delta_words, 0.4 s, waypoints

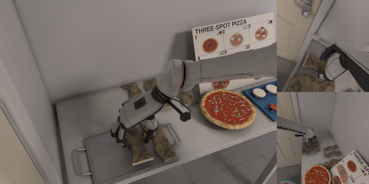R -14 680 490, -1 100 0, -98 -1 -17, 51, tips 22 31 176, 34 98 178, 9 108 178, -14 60 80, -31 59 73. Base. Camera 726, -1 68 74, 100 1 0

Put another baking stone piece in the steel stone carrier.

R right 5 down 8 near 8 tipaway 4 ccw 1 tipleft 1 close 15t502529493i498485497m499486496r500500499l501500500 B500500500
